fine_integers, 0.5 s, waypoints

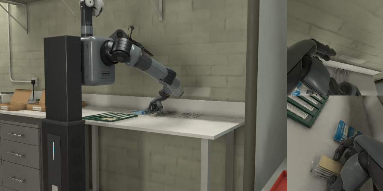R 603 -39 12, -3 -1 -100, 8 100 -1, 18, tips 17 22 108, 26 69 109, 6 44 75, -13 40 66. L 591 22 418, 7 -86 -51, -90 -28 35, 96, tips 17 13 122, 29 -106 123, 6 -107 125, -18 -107 121. Base. Camera -1078 -1301 308, 77 63 -8, 63 -78 0
60307,-3903,1191,-1272,-31058,169,1784,1694,2199,10766,2595,6866,10877,560,4399,7451,-1313,4036,6622,59131,2178,41795,18824,-11196,7313,9600,1685,1263,12196,2906,-10595,12350,560,-10687,12460,-1799,-10703,12098,0,0,0

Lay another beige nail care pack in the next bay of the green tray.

60319,-3920,1135,-1274,-31054,174,261,1819,2974,10545,2599,6111,10588,560,4399,6929,-1318,4041,6097,59151,2185,41790,18824,-11196,7313,9600,1683,1261,12196,2905,-10595,12350,560,-10686,12460,-1800,-10704,12098,1,-5,0
